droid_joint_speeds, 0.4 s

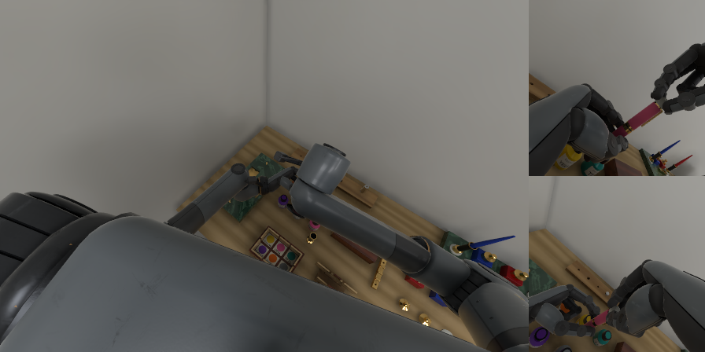R joints 31 30 -65 127 3 -107 87, 439 -13 232, 1 1 -100, 98 -21 1, 5, tips 17 36 124, 24 57 125, 6 59 125, -14 43 56. L joints -7 18 -20 96 112 -44 -10, 440 -11 143, -17 -99 -1, -98 17 -1, 8, tips 17 -34 123, 25 -59 125, 6 -59 124, -14 -42 56. Torso joints 791. Base. Head 20 60. Camera 113 24 729, 47 17 -87, 34 -94 0

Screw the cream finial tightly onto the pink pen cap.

[0.01, -0.05, -0.01, -0.04, -0.02, -0.06, 0.04, 1.00, 0.000, 0.000, 0.000, 0.000, 0.000, 0.000, 0.000, 0.000, 0.000, 0.000, 0.000, 0.000, 0.00, 0.00, 0.01, 0.00, 0.01, -0.01, 0.00, 1.00, 0.000, 0.000, 0.000, 0.000, 0.000, 0.000, 0.000, 0.000, 0.000, 0.000, 0.000, 0.000, 0.000, 0.000, 0.000, 0.000, 0.00, 0.00]
